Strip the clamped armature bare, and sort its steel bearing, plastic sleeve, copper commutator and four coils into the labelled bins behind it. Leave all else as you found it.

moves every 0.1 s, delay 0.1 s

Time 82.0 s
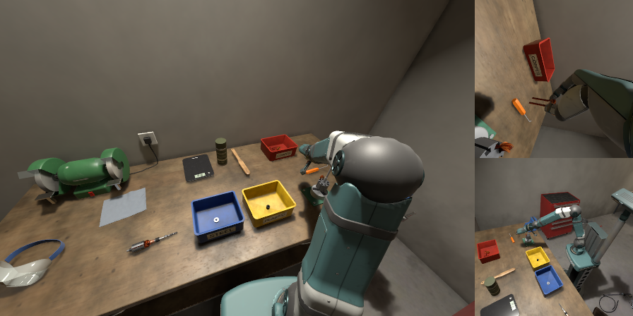C539 R593629413557577529467489594002t515537623i515564626m507545562e553543300

R479502550509503512500
R479502550509504514500
R480502550509504514500
R480502550508504514500
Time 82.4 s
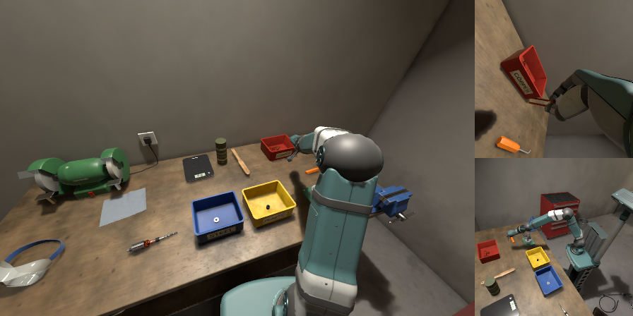C539 R584630434544582536475473593002t515537623i515564626m507545562e553550314

R481502551508504514500
R481503551508503513500
R483503551506502511500
R483503551505502510500
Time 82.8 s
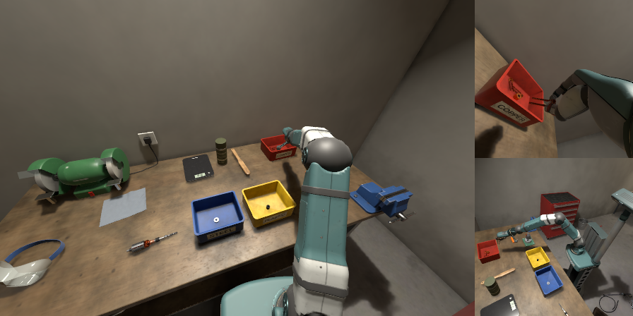C539 R574631459527586543489458590002t515537623i515564626m507545562e553565332

R484505550505501508500
R485506548504500506500
R488508540503500505500
R492509529503500504500t507541474i513448463
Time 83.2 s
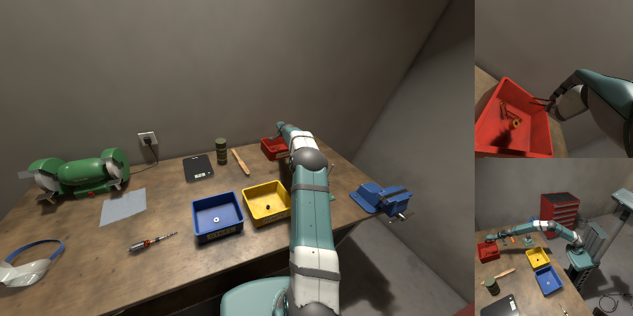C540 R567633480518586547495453588002t515537623i515564626m507545562e552585345

R495506515
hold
hold
hold
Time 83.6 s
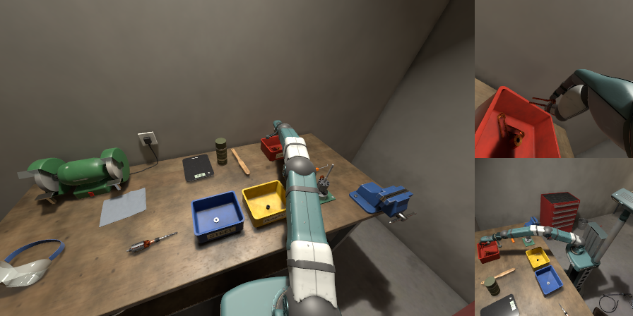C539 R566635486516586549496451587002t515537623i515564625m507545562e552592348

R500511500
R500523500
R500535501
R500542500
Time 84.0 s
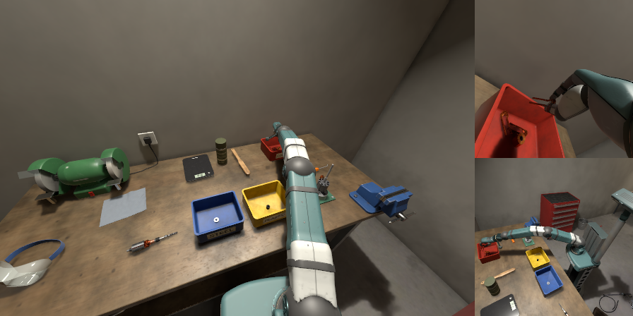C539 R566640486516586549496451587002t516537623i515564625m507545562e552593349

R500540500
R500534500t504533483i509457476
R500526500t501512496i503484495
R501518500t500499500i500501500
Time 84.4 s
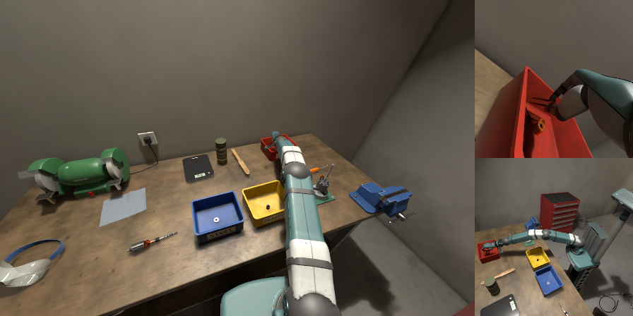C539 R566657486516586549496451587002t515537623i515564625m507545562e552600351

R501509500t500498499i499504500
Rt500497499i499506500
Rt500487500i500510499m500499505
Rt500487501i500508500m500499506
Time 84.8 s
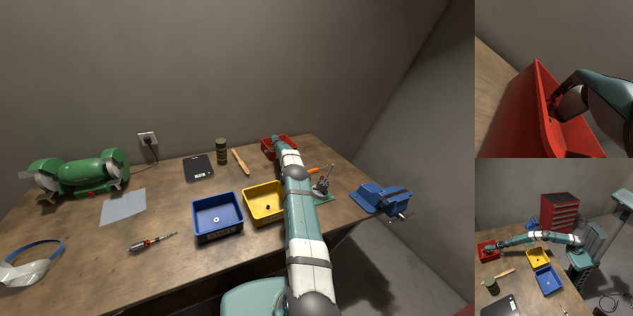C539 R566662486516586549496451587008t515533623i515568625m507545562e552603351

Rt500491501i500501500m499500506
Rt500497501m499500506
Rt500500501m500500506
R500498500m500499504
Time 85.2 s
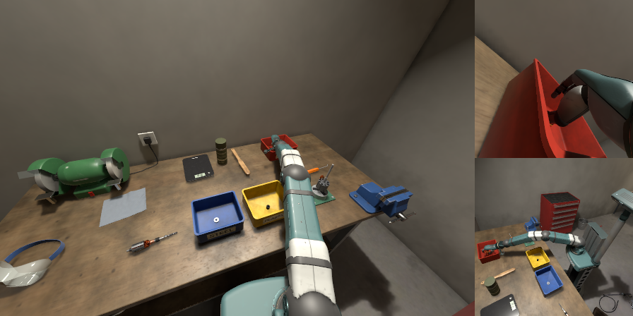C539 R566662486516586549496451587022t515522624i515573625m506544569e552603351

R500488500m500500502
R500477500t500502500i500499500m500500501
R500467499t500501500
R500462499
